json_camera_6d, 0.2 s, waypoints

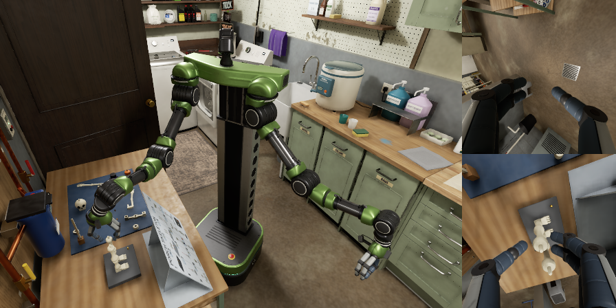R -503 339 1079, 2 83 56, 96 -16 21, 36, tips 0 -27 145, 12 26 146, -12 26 146. L 523 474 1042, -47 88 7, 72 34 61, 40, tips 0 29 146, 12 -28 147, -12 -28 147. Base. Camera 1069, 2 -83 -55
{"right": {"position": [-0.503, 0.339, 1.079], "rotation": [-0.262, -0.534, 0.804, 0.965, -0.160, 0.208], "gripper": 0.036, "thumb": [0.000, -0.027, 0.145], "index": [0.012, 0.026, 0.146], "middle": [-0.012, 0.026, 0.146]}, "left": {"position": [0.523, 0.474, 1.042], "rotation": [-0.514, -0.338, 0.789, 0.716, 0.337, 0.611], "gripper": 0.040, "thumb": [0.000, 0.029, 0.146], "index": [0.012, -0.028, 0.147], "middle": [-0.012, -0.028, 0.147]}, "base": [0.000, 0.000, 0.000]}

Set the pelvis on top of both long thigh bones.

{"right": {"position": [-0.505, 0.304, 1.100], "rotation": [-0.262, -0.543, 0.798, 0.965, -0.169, 0.202], "gripper": 0.031, "thumb": [0.000, -0.023, 0.144], "index": [0.012, 0.023, 0.146], "middle": [-0.012, 0.023, 0.146]}, "left": {"position": [0.522, 0.474, 1.042], "rotation": [-0.514, -0.338, 0.789, 0.716, 0.337, 0.611], "gripper": 0.039, "thumb": [0.000, 0.028, 0.146], "index": [0.012, -0.028, 0.147], "middle": [-0.012, -0.027, 0.147]}, "base": [0.000, 0.000, 0.000]}
